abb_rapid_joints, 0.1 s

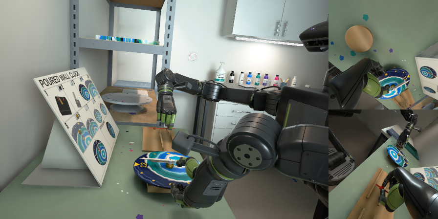R joints 83 55 -71 87 118 -85 -61, 472 -240 892, -1 0 -100, -6 100 0, 1, tips 18 34 106, 18 57 108, 7 45 63, -10 43 56, -22 42 51. L joints 113 63 -113 107 -61 50 -48, 495 167 926, 24 -94 -25, -10 -28 95, 35, tips 15 -23 124, 21 -72 125, 4 -74 126, -12 -76 122, -27 -80 110. Torso joints 282. Base. Camera 589 604 1181, -11 -97 -24, -99 9 9
T_ROB_R: MoveAbsJ [83.0,55.3,-70.8,86.6,118.1,-85.4,-60.8], vmax, fine, tool0;
T_ROB_R: g_MoveTo 1.4;
T_ROB_R: Set_thumb [17.6,34.5,106.3];
T_ROB_R: Set_index [18.4,56.8,108.1];
T_ROB_R: Set_middle [6.8,45.0,63.1];
T_ROB_R: Set_ring [-10.0,43.0,56.0];
T_ROB_R: Set_little [-21.9,41.8,51.1];
T_ROB_L: MoveAbsJ [113.2,63.5,-113.0,107.1,-60.6,50.4,-48.1], vmax, fine, tool0;
T_ROB_L: g_MoveTo 35.2;
T_ROB_L: Set_thumb [15.1,-22.9,124.0];
T_ROB_L: Set_index [20.8,-72.4,125.1];
T_ROB_L: Set_middle [4.1,-73.8,125.5];
T_ROB_L: Set_ring [-12.1,-75.9,121.7];
T_ROB_L: Set_little [-27.3,-79.9,109.6];
Set_torso [282.0];
Set_base [0.0,0.0,0.0];

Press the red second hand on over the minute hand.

T_ROB_R: MoveAbsJ [85.1,51.9,-71.5,87.2,117.3,-84.4,-56.0], vmax, fine, tool0;
T_ROB_R: g_MoveTo 0.0;
T_ROB_R: Set_thumb [18.5,41.9,102.8];
T_ROB_R: Set_index [19.4,49.9,104.4];
T_ROB_R: Set_ring [-10.2,42.4,56.4];
T_ROB_R: Set_little [-21.6,41.7,51.7];
T_ROB_L: MoveAbsJ [113.1,63.5,-113.0,107.0,-60.6,50.3,-48.1], vmax, fine, tool0;
T_ROB_L: g_MoveTo 35.0;
T_ROB_L: Set_thumb [14.9,-22.8,124.1];
T_ROB_L: Set_index [20.9,-72.3,125.1];
T_ROB_L: Set_middle [4.1,-73.7,125.9];
T_ROB_L: Set_little [-27.3,-80.0,109.5];
